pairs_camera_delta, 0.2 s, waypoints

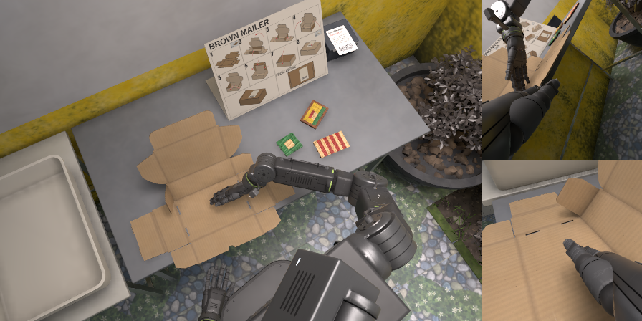R -17 165 1265, 2 88 47, -92 -17 36, 25, tips 47 87 62, 22 120 82, 4 129 85, -16 126 76, -35 104 67. L -73 417 1233, -9 7 99, -27 96 -9, 25, tips 46 -87 62, 23 -120 81, 3 -129 85, -15 -122 82, -34 -104 70. Base. Camera 2050, 0 -36 -93

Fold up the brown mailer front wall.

R: position x=+2 y=+4 z=+7 rotation rx=-2.5 ry=+2.8 rz=-1.0 grip=-1 thumb thumb_x=+0 thumb_y=+0 thumb_z=+0 middle middle_x=+0 middle_y=+0 middle_z=+0 ring ring_x=-13 ring_y=-11 ring_z=+10 little little_x=+1 little_y=-1 little_z=+3 | L: position x=-1 y=-7 z=+31 rotation rx=+0.1 ry=-0.5 rz=-1.1 grip=+1 thumb thumb_x=+1 thumb_y=+0 thumb_z=+0 index index_x=+1 index_y=+0 index_z=+0 little little_x=+0 little_y=+0 little_z=+1 | base forward=+0 left=+0 turn_left=+0.0
